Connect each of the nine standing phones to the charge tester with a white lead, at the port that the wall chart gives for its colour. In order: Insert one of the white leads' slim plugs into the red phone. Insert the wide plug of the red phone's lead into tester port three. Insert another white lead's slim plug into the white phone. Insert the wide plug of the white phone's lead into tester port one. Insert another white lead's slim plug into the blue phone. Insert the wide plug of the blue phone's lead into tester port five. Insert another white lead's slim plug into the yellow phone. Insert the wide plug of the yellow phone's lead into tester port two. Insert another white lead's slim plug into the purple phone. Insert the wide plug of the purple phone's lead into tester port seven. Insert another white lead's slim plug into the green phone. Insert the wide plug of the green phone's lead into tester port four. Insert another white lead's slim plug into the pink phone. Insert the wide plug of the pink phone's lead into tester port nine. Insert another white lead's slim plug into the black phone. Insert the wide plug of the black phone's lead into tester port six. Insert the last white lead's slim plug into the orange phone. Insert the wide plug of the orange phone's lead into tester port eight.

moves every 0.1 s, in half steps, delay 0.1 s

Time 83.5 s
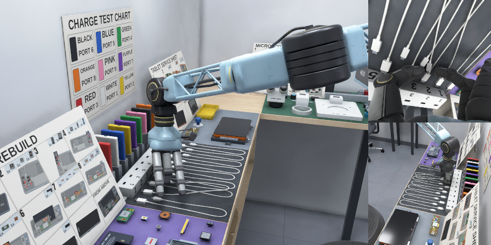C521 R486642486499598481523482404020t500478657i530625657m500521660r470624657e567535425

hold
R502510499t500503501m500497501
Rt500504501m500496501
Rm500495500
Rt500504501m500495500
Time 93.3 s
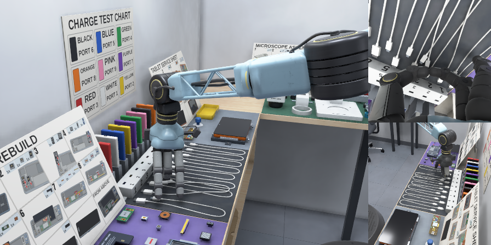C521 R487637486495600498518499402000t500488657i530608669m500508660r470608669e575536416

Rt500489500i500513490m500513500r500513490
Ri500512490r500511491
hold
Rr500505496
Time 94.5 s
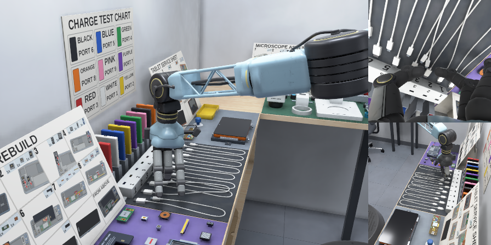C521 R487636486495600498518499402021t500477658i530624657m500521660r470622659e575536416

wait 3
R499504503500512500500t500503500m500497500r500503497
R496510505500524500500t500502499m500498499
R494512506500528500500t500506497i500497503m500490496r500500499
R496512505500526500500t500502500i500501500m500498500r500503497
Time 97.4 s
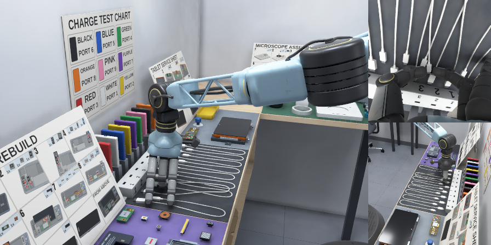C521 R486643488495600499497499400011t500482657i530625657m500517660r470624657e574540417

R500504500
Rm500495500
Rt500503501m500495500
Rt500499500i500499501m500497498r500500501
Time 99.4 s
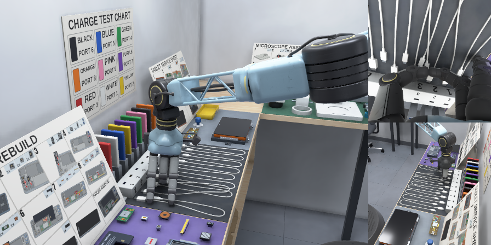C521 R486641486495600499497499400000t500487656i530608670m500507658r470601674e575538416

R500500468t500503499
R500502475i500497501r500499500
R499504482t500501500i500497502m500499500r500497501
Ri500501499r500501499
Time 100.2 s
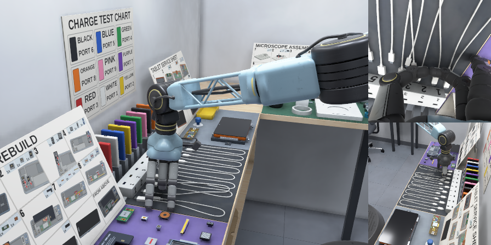C521 R486641478495600499497499400000t500487657i530605672m500507659r470603672e578537413

R500474509t500488501i500513490m500514501r500516489
R500486521t500488501i500514489m500514501r500515488
R501494530t500493500i500509493m500509500r500510492
R499494531i500506496
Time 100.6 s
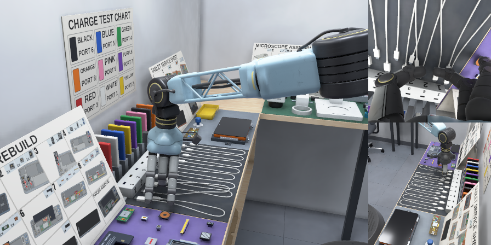C521 R486637480495600499497499400018t500478658i530618662m500519660r470619661e577535413

R500494528
R500494528t500499500
R500494521
hold
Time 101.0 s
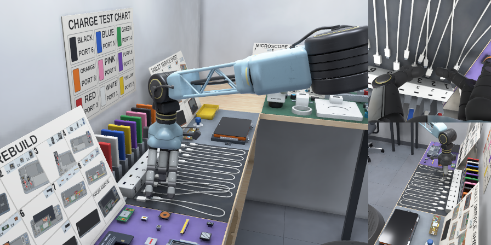C521 R486636486495600499497499400025t500475658i530625657m500523660r470625657e575534416

hold
hold
hold
hold
hold
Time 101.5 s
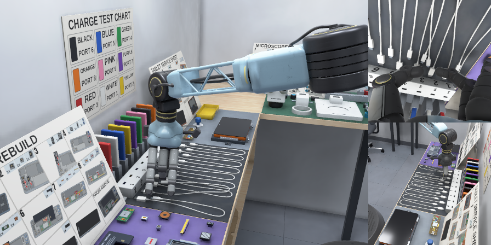C521 R486635487495600499497499400025t500475658i530624657m500523660r470625657e574533416

R500512500496502500500t500503500m500498500e498508504
R501524502494504501500t500506500m500495500
R499524503494504501500
R501516502m500495500
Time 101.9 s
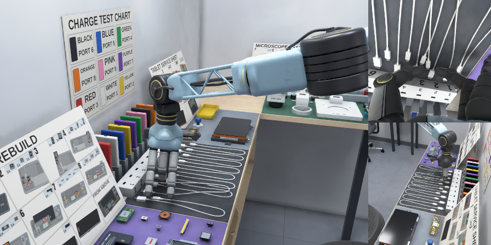C521 R486639487495600497495496400020t500478658i530624657m500520660r470625657e573535417

R500512500t500502498i500499501m500495497r500499501
R500510500t500499500i500500499m500499500r500499500
Rt500499500i500500499m500498500
Rt500503499i500497502m500493498r500498502
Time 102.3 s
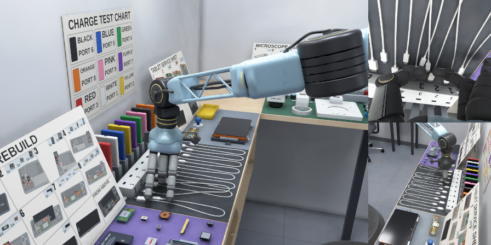C521 R486641487495600496495495400013t500480657i530623658m500516659r470623659e573536418

Rt500501501i500501499m500501501r500503497
R500500500t500501500m500502501r500503497
Rr500505496
Rr500503497
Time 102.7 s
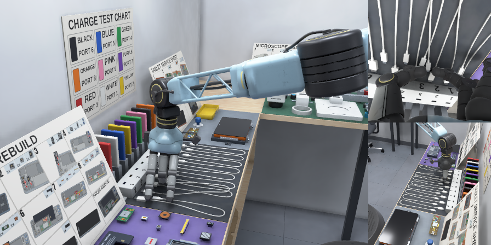C521 R486641487494600496495495400012t500481658i530624657m500516660r470620661e573536418

hold
Ri500501500r500505496
Rr500503497
R500504500
R500508500r500504496
R500510500
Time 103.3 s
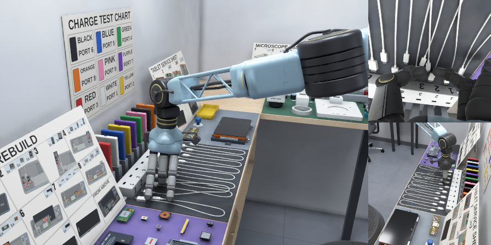C521 R486641487494600496495495400012t500481657i530625657m500517660r470620661e573536418

R500508500r500505496
Rr500505496
R501504502r500505496
Rr500502498
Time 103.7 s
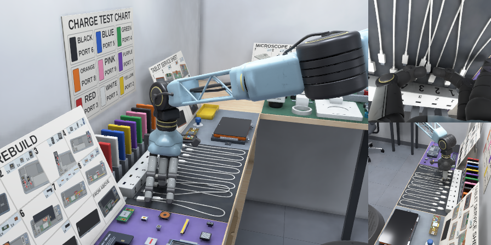C521 R486643487494600496495495400012t500481657i530625657m500517660r470623659e572537419

Rt500499501
hold
Rt500499502
R502502499
R500502496t500498502
R501502493t500498502
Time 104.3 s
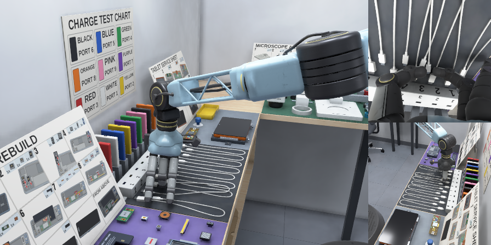C521 R486643487494600496495496400012t500481657i530625657m500517660r470625657e572537418

R501504490500500500500
R500504488t500499502
R500506488
R499506489
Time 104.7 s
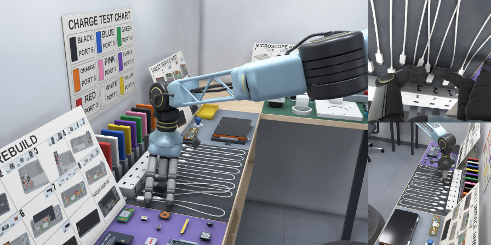C521 R486643486494600496495496400013t500480658i530625657m500517660r470625657e573537418

R501508493
hold
hold
hold
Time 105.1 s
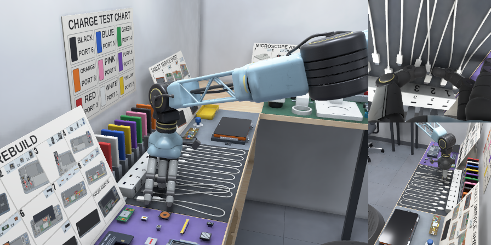C521 R486643484494600496495496400012t500481658i530625657m500517660r470625657e574537417

hold
R500498500
R500490500
R501484502e500498500
R501482502t500500499
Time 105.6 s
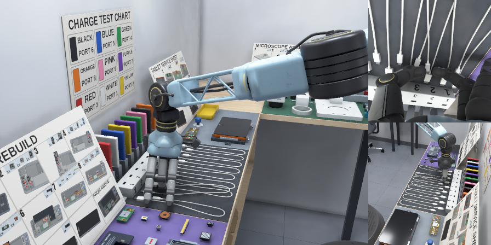C521 R486642484494600496495496400013t500480659i530625657m500517660r470625657e574536417

R500490500t500501499
hold
hold
R502498495500504500500t500497499m500504500
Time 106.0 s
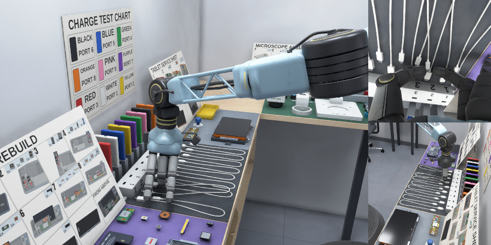C521 R486640484494600496495496400013t500481659i530625657m500517660r470625657e574536417

R502498487498508501500t500496499
R502498483498510501500m500504500
R502498483497510499500t500498500
R502498483497510499500
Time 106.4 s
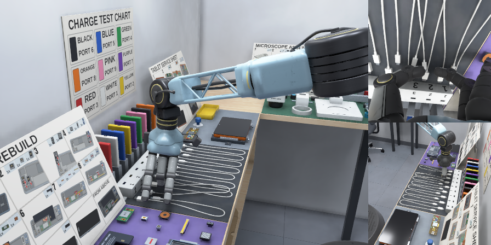C521 R486640482494600495489495401020t500477658i530625657m500520660r470625657e575535415

R503498485497510499500
R501504490498506501500
R501510497
R500512500
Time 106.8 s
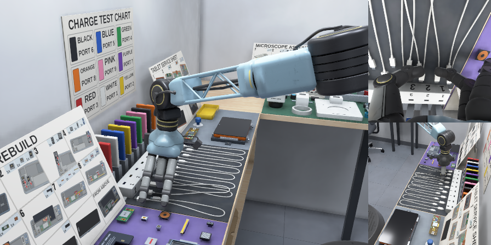C521 R486640479493600494483493402021t500477658i530625657m500521660r470625657e576534414

R500510500
hold
hold
hold
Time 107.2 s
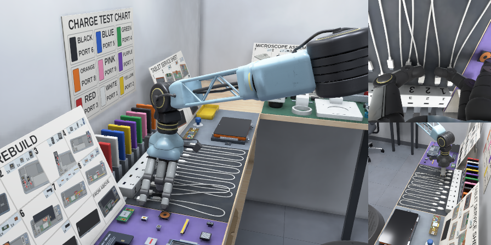C521 R487642479493600494483493402021t500477658i530625657m500521660r470625657e576535414

hold
R501504502
R501506502
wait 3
R504502500
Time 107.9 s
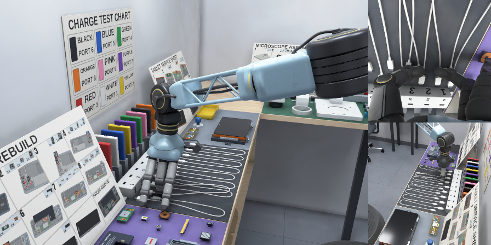C521 R487642479493600494483493402021t500477658i530625657m500521660r470625657e576535415

R509502500
R514502497
R517502497
R520500498
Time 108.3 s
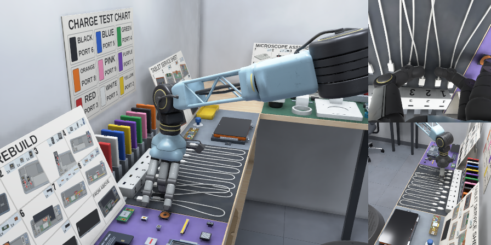C521 R489643479493600494483493402021t500477657i530625657m500521660r470625657e577535414

R521500497e512504489
R523500496
R524500498
R521498497
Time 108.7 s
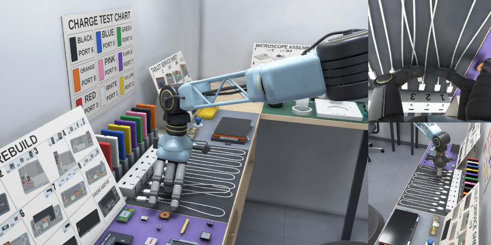C521 R493643478493600494483493402021t500477658i530625657m500521660r470625657e580535411

R519498496
R511498499
R504494502
R502484508
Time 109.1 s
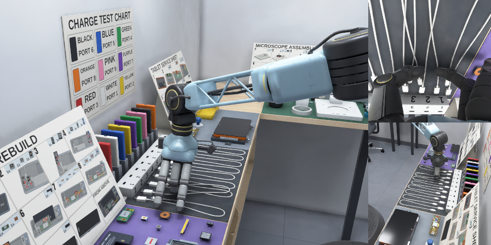C521 R497642478493600494484493402021t500477658i530625657m500521660r470625657e582534409

R503474514
R502470524
R500472528
R499484519
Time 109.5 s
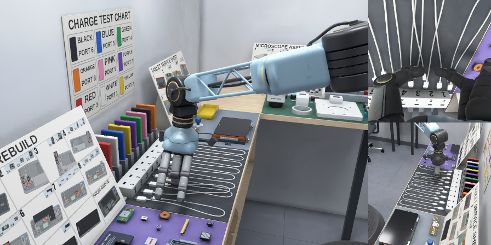C521 R497637481493600494483493402021t500477658i530625657m500521660r470625657e581531409

R500494504e500506500
Re500506500
hold
hold
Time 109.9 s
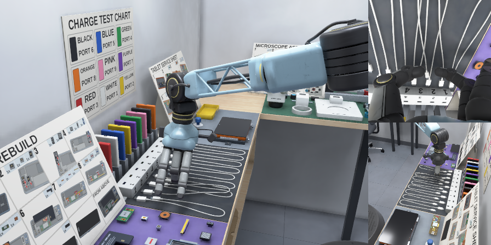C521 R497636483493600494484493402021t500477658i530625657m500521660r470625657e580531410

hold
hold
R480504505503490501500t500504500m500496500
R458508507506480499500t500502500m500497499r500499501
R449512508508474498500t500506498i500497503m500491496r500495504
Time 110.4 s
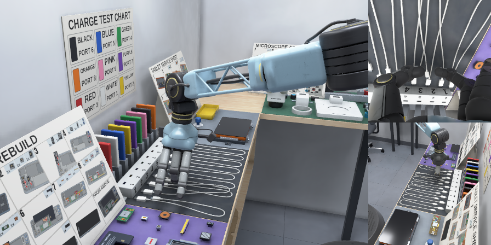C521 R495636483493600495486494401020t500477658i530625657m500521660r470625657e579531411

R454512508506476499500t500502500i500500499m500498500r500499500e479526523
R471514505503486501500t500503499i500499501m500495499r500499501e491522512
R489516504t500499501i500502498m500502502r500503497e495516507
R500514500t500500501
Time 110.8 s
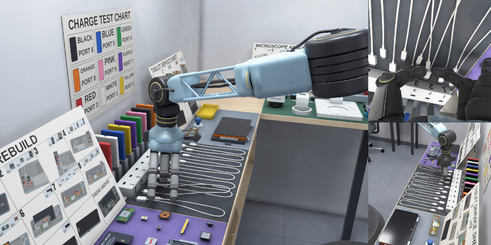C521 R486639484495600498502498400011t500481657i530623658m500515659r470623658e575536416

R503510501
Ri500502498
hold
hold
